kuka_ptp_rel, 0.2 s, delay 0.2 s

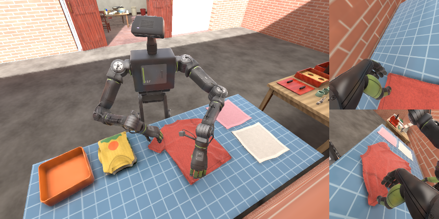R joints 46 27 -45 100 80 -86 -45, 420 -52 853, 0 0 -100, -14 99 1, 35, tips 15 22 125, 21 71 125, 4 71 125, -13 73 122, -28 74 109. L joints 74 28 -80 69 64 -53 20, 646 130 851, -1 1 -100, -92 39 2, 35, tips 15 -22 124, 21 -72 125, 4 -72 126, -13 -72 122, -27 -74 109. Torso joints 382. Base. Camera 977 -75 1607, -73 12 -68, 16 99 0

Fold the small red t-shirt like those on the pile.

R: PTP_REL {A1 0.13, A2 -0.01, A3 0.00, A4 0.06, A5 0.07, A6 -0.07, A7 0.14}
R: GRIP(34.8)
L: PTP_REL {A1 0.11, A2 0.00, A3 -0.02, A4 0.16, A5 -0.02, A6 -0.13, A7 0.17}
L: GRIP(35.7)
SET_torso({t1 -16.3})
